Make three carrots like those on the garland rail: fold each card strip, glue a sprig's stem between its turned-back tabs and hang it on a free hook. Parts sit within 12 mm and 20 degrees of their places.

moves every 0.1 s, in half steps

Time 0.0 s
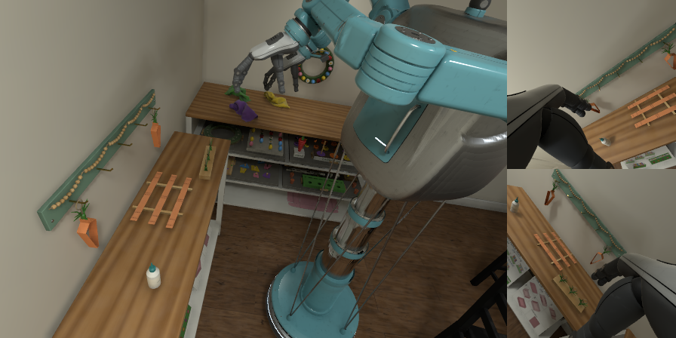C538 R541600501500600500402500482096t515488623i521606624m504606625e595495540 L514568415500600500598500518096t515512623i521394624m504394625e557525348

hold
B504503495
B513511483
B524522467
B534530454
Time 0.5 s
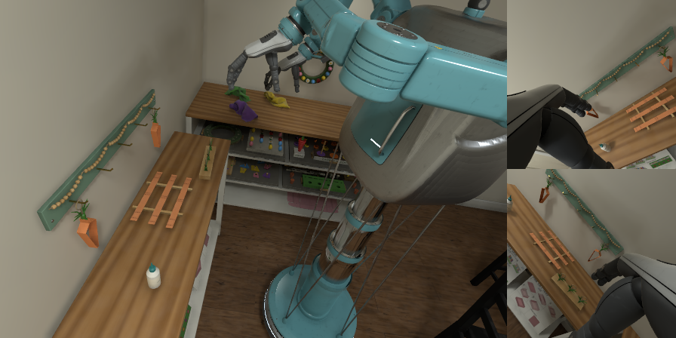C538 R542600500500600500401500489096t515488623i521606624m504606625e597495537 L508568416500600500599500511096t515512623i521394624m504394625e549525346

B540534446
B541535445
B537531451
B528524462
B516514477
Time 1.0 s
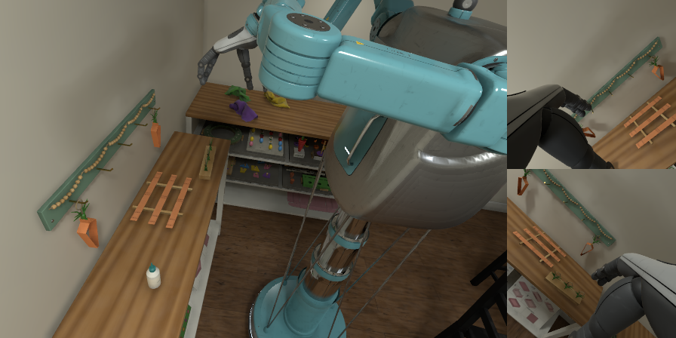C538 R539600494500600500400500506096t515488623i521606624m504606625e601496520 L492568417500600500600500494096t515512623i521394624m504394625e519525342

hold
hold
hold
hold
hold
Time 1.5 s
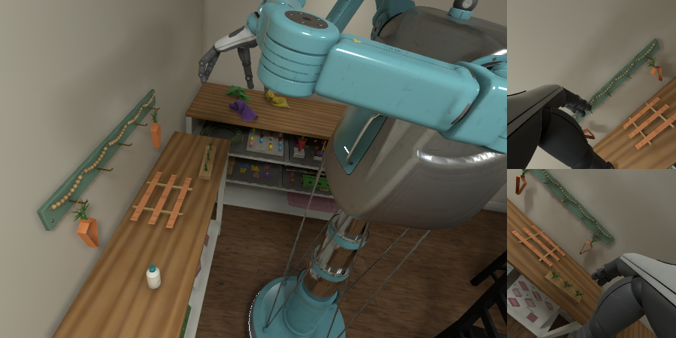C538 R541600495500600500400500507096t515488623i521606624m504606625e602495520 L493568418500600500600500493096t515512623i521394624m504394625e518525343

hold
hold
hold
hold
L501504498501500498500
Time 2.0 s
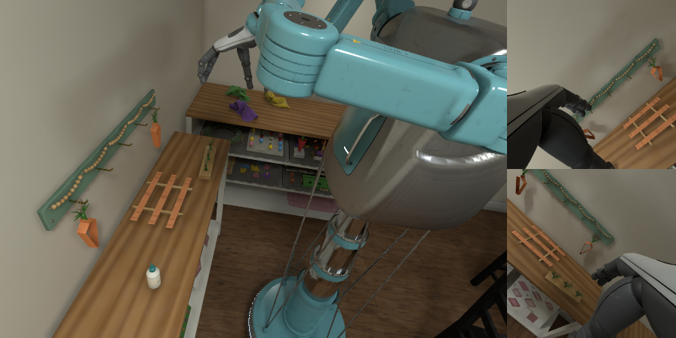C538 R540600495500600500400500507096t515488623i521606624m504606625e602495519 L492568418500600500600500493096t515512623i521394624m504394625e518525343

L505508496503498492500
L513514495506494485500
L522520493509492477500
L528526491511490471500e497518483
L535528488512488465500e498520479
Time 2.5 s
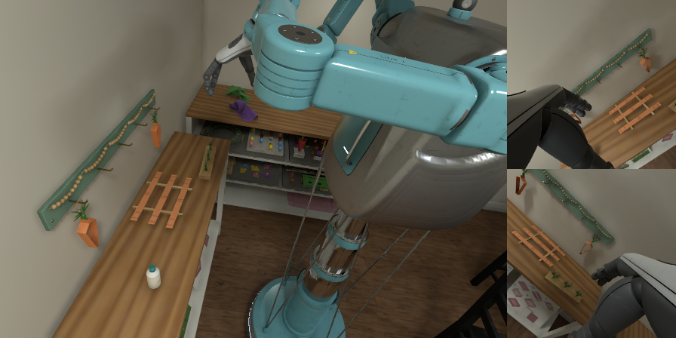C538 R540600495500600500400500507096t515488623i521606624m504606625e602495519 L498573416518598507598482499096t515512623i521394624m504394625e517529340

L545528488515486457500e498528472
L551526489517484451500e499536470
L559524492520480443500e500540468
L566514500524476438500e502540465
L570504508528470432500e504542466
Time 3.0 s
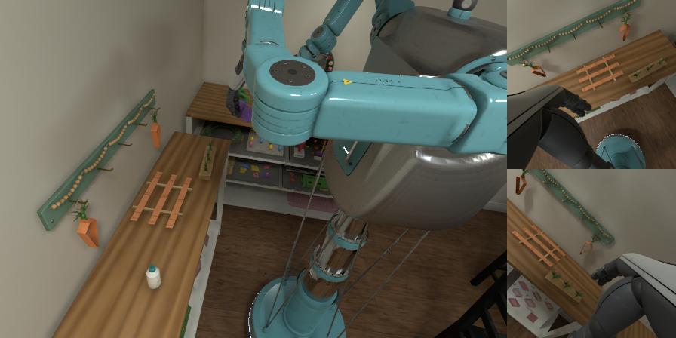C538 R540600495500600500400500507096t515488623i521606624m504606625e602496519 L515577416558575531578437507096t515512623i521394624m504394625e517538332

L573488522533464425500e507546466
L569466541538454417500e510550468
L557444562542444412500e511546474
L536428574541440409500e509536484
L511422578536438410500e507530493
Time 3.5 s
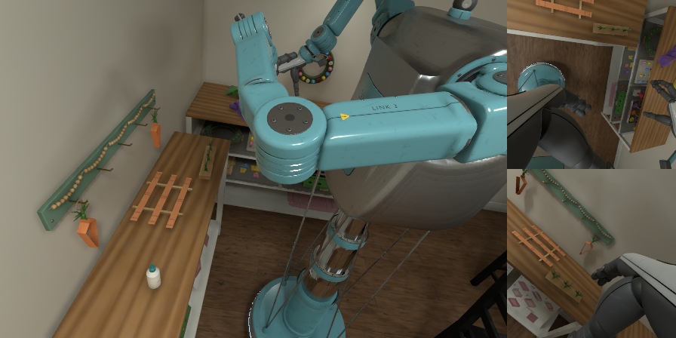C538 R540600495500600500400500507096t515488623i521606624m504606625e602495519 L529562431564505576510401498096t515512623i521394624m504394625e519549325

L489420575532438412500e507526500
L472420571527440412500e507522505
L458424561527442409500e504520508
L443432550525444405500e504518508
L431444540524446402500e504516508
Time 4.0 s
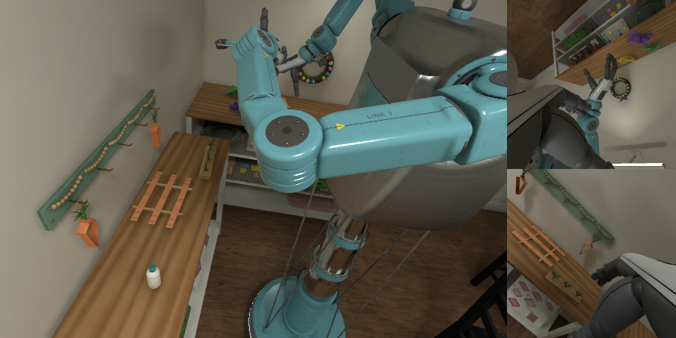C538 R540600495500600500400500507096t515488623i521606624m504606625e602496519 L517541448499457590443426464096t515512623i521394624m504394625e520554326

L423456529524450402500e504514512
L419472519525452401500
L415486509527454402500
L416500502528456405500
L420512493527456409500e501506516
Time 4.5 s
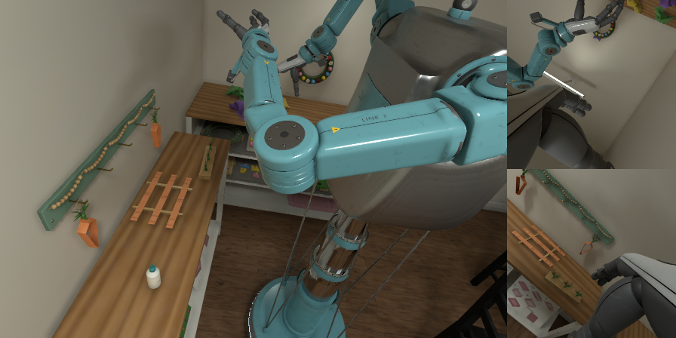C538 R540600495500600500400500507096t515488623i521606624m504606625e602495519 L492537450430472565432500427096t515512623i521394624m504394625e521558330

L424524486529458413500e501504516
L432534479531458417500e501504516
L439544472532458422500e503506517
L448550466533458428500e503506517
L456552465533458432500e503506517
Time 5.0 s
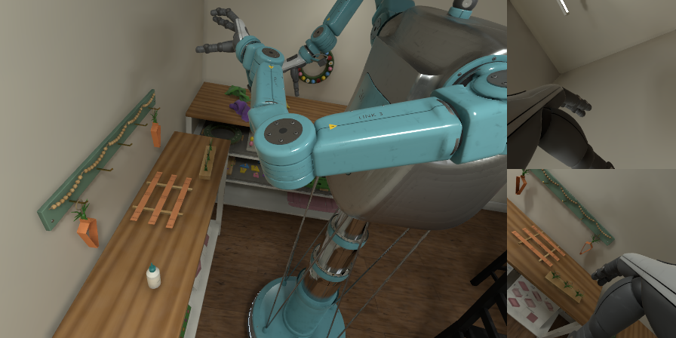C538 R540600495500600500400500507096t515488623i521606624m504606625e602495520 L475549442407519532483556419096t515512623i521394624m504394625e522560334

L466556462531458439500e503506517
L474554460529458445500e502506514
L483554459529458452500e502504514
L488552458527460458500e502504514
L494548459522462464500e502504511
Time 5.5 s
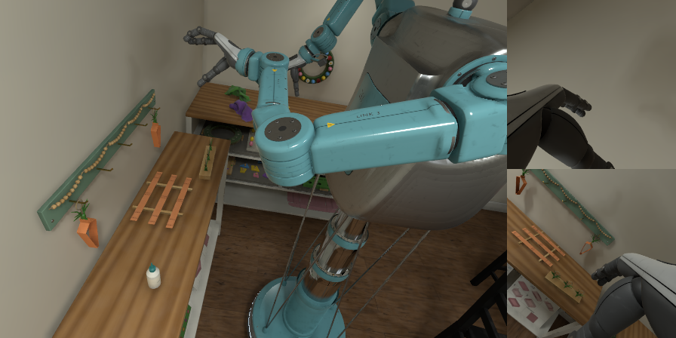C538 R540600495500600500400500507096t515488623i521606624m504606625e602495520 L470564431417555510539570440096t515512623i521394624m504394625e523561338

L499544463519464469500e502504511
L502538465517468473500e502502511
L503532468515470479500e501502508
L505528472513474482500e501502508
L506524477509478487500e503504507
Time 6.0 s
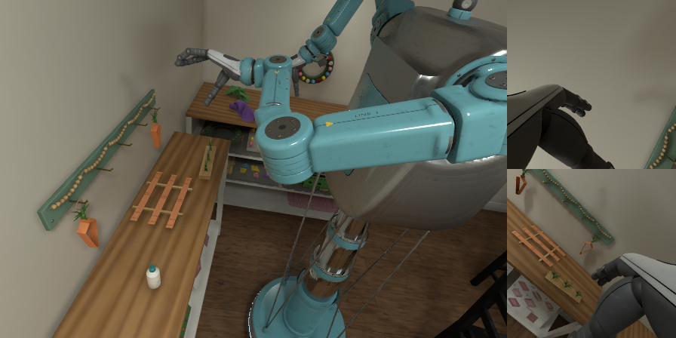C538 R540600495500600500400500507096t515488623i521606624m504606625e602496519 L471573423428570499565566462096t515512623i521394624m504394625e523562340

L505516482507484490500e501500506
L504512488505488493500e500500503
L503506492502494497500e500500500
L501502498501498498500
hold
hold
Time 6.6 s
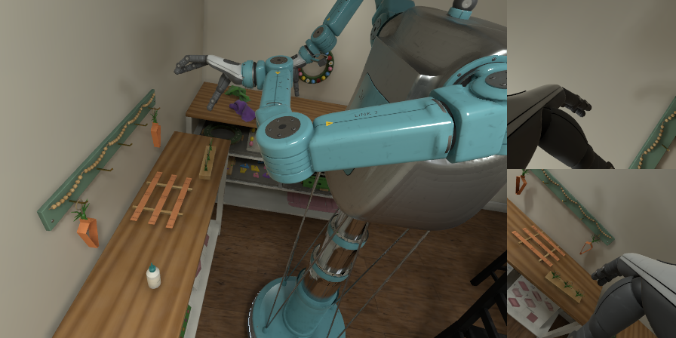C538 R540600495500600500400500507096t515488623i521606624m504606625e602495519 L473576420433574495572564471096t515512623i521394624m504394625e523562341

hold
R499500502
R495500507502502501500
R486498517505502503500e510514507
R474498531507504507500e518526513
R465498544510506510500e520538517
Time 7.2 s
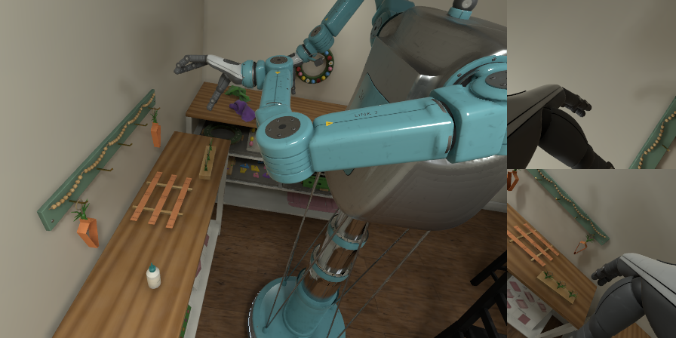C538 R536600500497600504400496509096t515488623i521606624m504606625e604498521 L473576420433574495571564471096t515512623i521394624m504394625e523562341

R458500553513510509500e518548520 L500500500
R452500559514510508500e521560522
R448504561514510505500e517572524
R446506557513508502500e508580523
R441510549511504498500e498584520 L500500500
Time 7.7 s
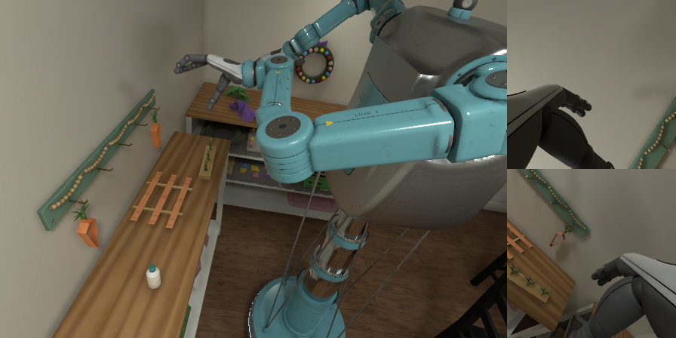C538 R523601515493599515402491516096t515488623i521606624m504606625e608514526 L473576420433574495571564471096t515512623i521394624m504394625e523562341

R435512533507498493500e481588516
R432510514502492490500e465586512
R427506493499484487500
R422498472496474485500
R418488453493464485500e422564492
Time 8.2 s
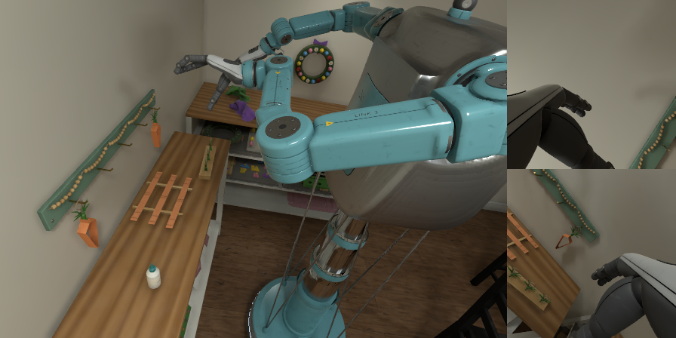C538 R505602514502599514400502503096t515488623i521606624m504606625e598536529 L473576420432574495571564471096t515512623i521394624m504394625e523562341

R415474436492456487500e414542487
R418460426493450493500e411524481
R424448417493448495500e416514478
R432438416494448498500e416504473
R441434420494448501500e426494473
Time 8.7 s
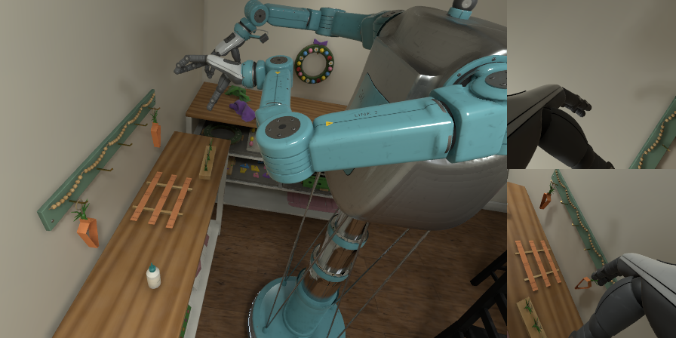C538 R485590494503600509409507459096t515488623i521606624m504606625e575543523 L473576420432574495571564471096t515512623i521394624m504394625e523562341

R451434427495452504500e433486473
R463440435497458505500e448484476
R473448447498466506500e456482479
R482462463498474506500e473486486
R489476478498484503500
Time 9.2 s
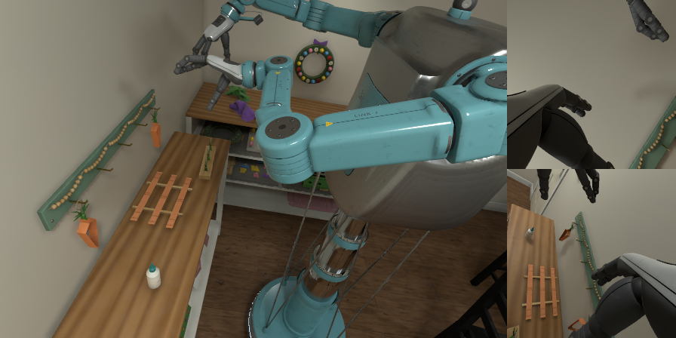C538 R477578481497600507426502433096t515488623i521606624m504606625e562539518 L473576420433574495571564471096t515512623i521394624m504394625e523562341

hold
hold
R500500500
hold
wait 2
R500506500 L500506500e504516501
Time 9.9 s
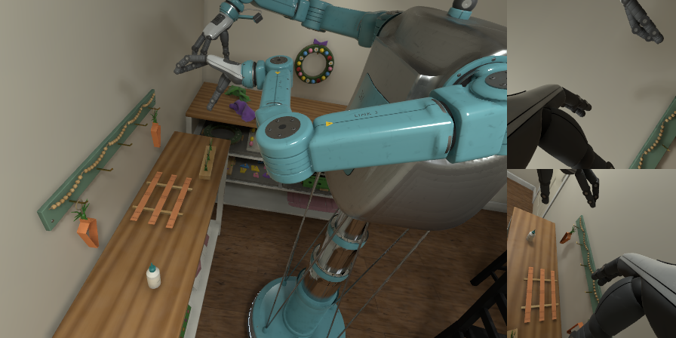C538 R477576479496600506427502431096t515488623i521606624m504606625e561538517 L473576420432574495571564471096t515512623i521394624m504394625e523562341

R500514500e500522500 L500514500e510536502
R502522501e498536499 L500522500e514550505
R500528500e498544499 L500528500e514556505
R500536500e498548499 L500536500e513562506
R500544500e498552499 L500544500e513568506
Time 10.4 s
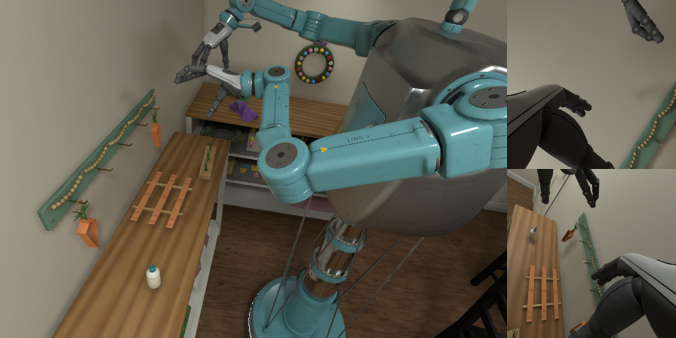C538 R477584479496600506427502431096t515488623i521606624m504606625e561547517 L472584420433574495572563471096t515512623i521394624m504394625e526575342

R499550502e498556499 L500550500e513570506
R500552500e498558499 L502554501e514570508
R500550500e498554499 L499550502e513566506
R500544500e497550500 L500544500e508560506
R500544500e497550500 L500544500e507560505
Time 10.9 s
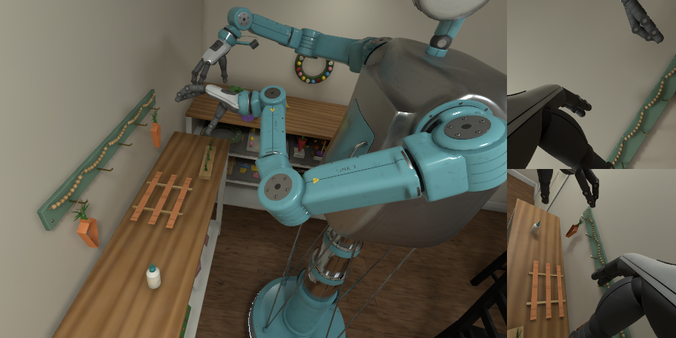C538 R477595480496600506427502431096t515488623i521606624m504606625e560561517 L472596420433574495572564471096t515512623i521394624m504394625e530592343

R500546500e497550500 L500544500e507560505
R500546500e497550500 L500544500e507558505
R500540500e497548500 L500542500e504554505
R500542500e497548500 L500544500e505556506
R500542500e497548500 L500542500e505556506
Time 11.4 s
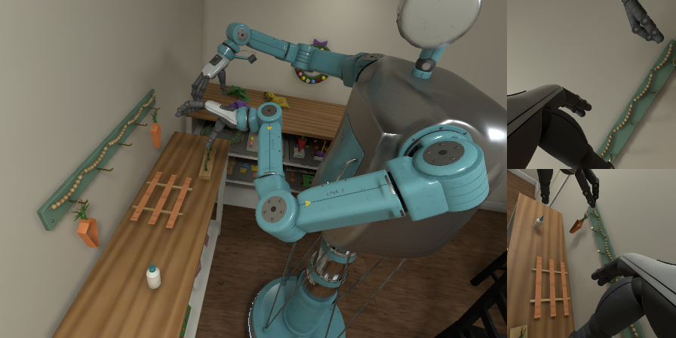C538 R477608479496600506427502431096t515488623i521606624m504606625e560574517 L473608420433574495572564471096t515512623i521394624m504394625e531607344

R500542500e497546500 L500542500e504554505
R500544500e497548500 L500544500e504554505
R500544500e496548502 L500544500e504554505
R500542500e496546502 L500542500e503554507
R499540502e496546502 L498540499e503554507
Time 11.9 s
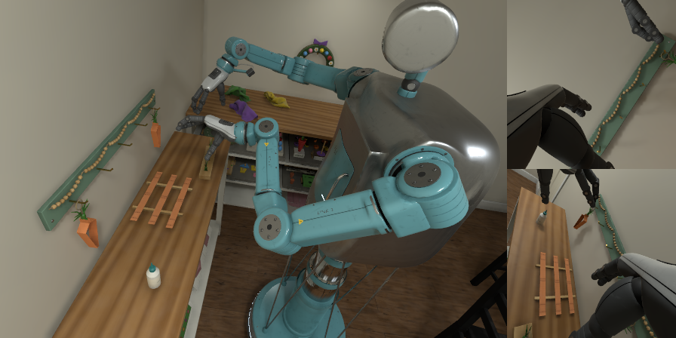C538 R476619479496600506427502431096t515488623i521606624m504606625e559587517 L473619420433574495572564471096t515512623i521394624m504394625e532621345

R499544502e496548502 L498544499e505556506
R500546500e496548502 L500544500e505556506
R500542500e496546502 L502544501e504554508
R500540500e496546502 L500540500e501552508
R500544500e496546502 L500542500e503554507
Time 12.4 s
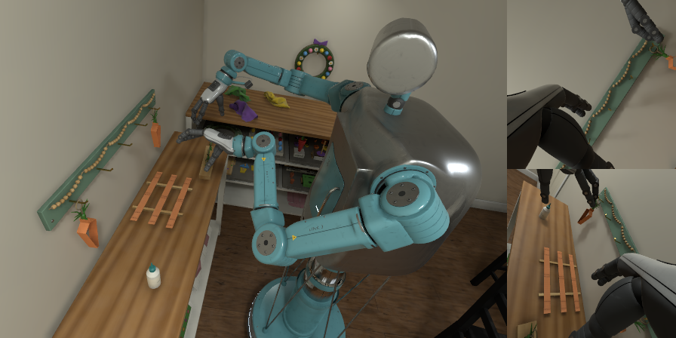C538 R476630480496600506427502431096t515488623i521606624m504606625e558599518 L472630420433574495571564471096t515512623i521394624m504394625e533636347

R500544500e496546502 L500542500e503554507
R500542500e496546502 L500544500e504554508
R500540500e495544504 L500542500e504554508
R500544500e495546504 L500544500e504556508
R500542500e495548504 L500544500e503556509
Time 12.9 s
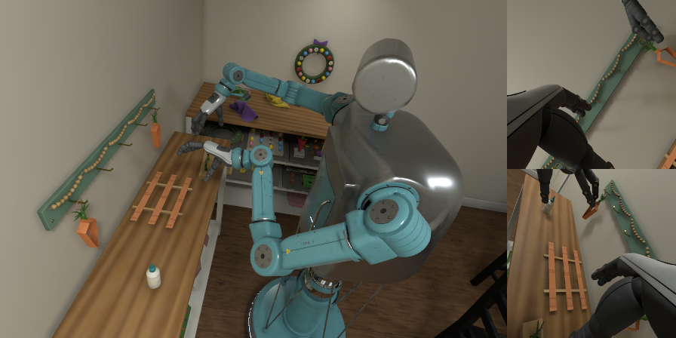C538 R476640480496600506427502431096t515488623i521606624m504606625e558611519 L472641420433574495571564471096t515512623i521394624m504394625e534650348

R500544500e495550504 L500546500e506558509
R500544500e495548504 L500544500e508558510
R500544500e495548504 L500542500e505556511
R501542498e495548504 L500542500e505556511
R500542500e495548504 L500542500e508558513
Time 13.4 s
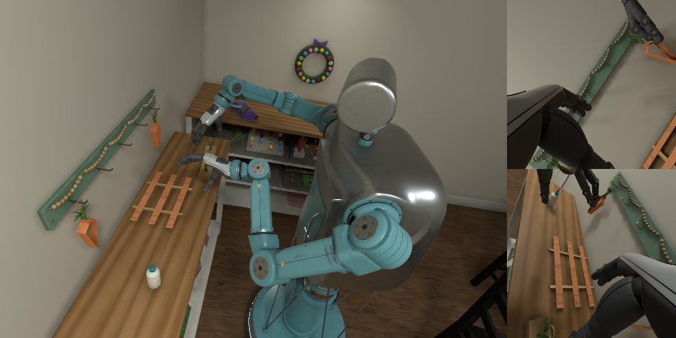C538 R476653479496600506427502431096t515488623i521606624m504606625e557624520 L472653420433574495572564471096t515512623i521394624m504394625e536665351

R500542500e495548504 L500542500e510558514
R500538500e495546504 L500538500e509556516
R500532500e494544505 L500530500e507554517
R500522500e495534504 L500522500e510544517
R502514501e497524500 L500514500e516530516
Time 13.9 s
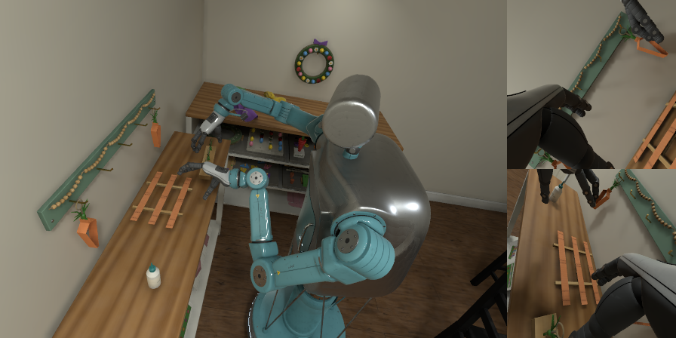C538 R476661480496600506427502431096t515488623i521606624m504606625e556635522 L472661420433574495571564471096t515512623i521394624m504394625e538679354

R503506500e498512499 Le518516513
L503504500
hold
hold
hold
hold
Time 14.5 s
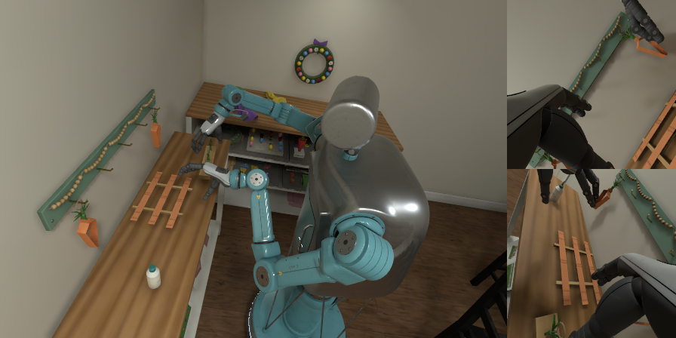C538 R477661479496600506427502431096t515488623i521606624m504606625e556637522 L473661420432574495571564471096t515512623i521394624m504394625e541681356

R477522501503496507500t500503501i500497501m500497500 L490518500498500503500t500497501i500503501m500503500e488500482
R454546500504492512500t500505501i500495501m500495500 L483536500496502509500t500492501i500508501m500509500e475496463
R435566499503490517500m500495500 L478556500493502517500t500488501i500511501m500512500e469496447
R431570494505488521500t500505500i500494500m500495500 L484564501492504521500t500488500i500512500m500512500e481500450
R454560468508482520500t500506500i500495500m500495500 L513558509497506522500t500489500i500511500m500512500e505512465
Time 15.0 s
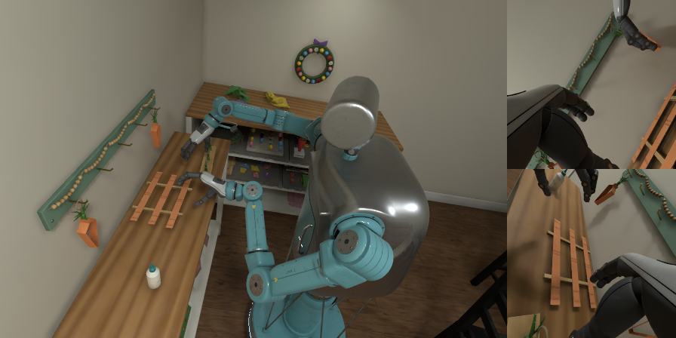C538 R463675478483598509434495425089t515495624i521598625m504600625e551643518 L469672420423564493562571466076t515499624i521408626m504407625e536681347

R482548441507478517500t500506500i500495500m500495500 L539550517502506521500t500488500i500511500m500512500e525518481
R498550433505480513500t500506500i500495500m500495500 L526548526504504515500t500486500i500511500m500512500e522512500
R497562442504486508500t500506500i500495500m500495500 L495550531503502509500t500488500i500511500m500512500e496494512
R484570467t500506500i500495500m500495500 L475544529t500489500i500512500m500512500e474482516
R474564489t500506500i500495500m500495500 L473532521t500491500i500512500m500512500e469478513
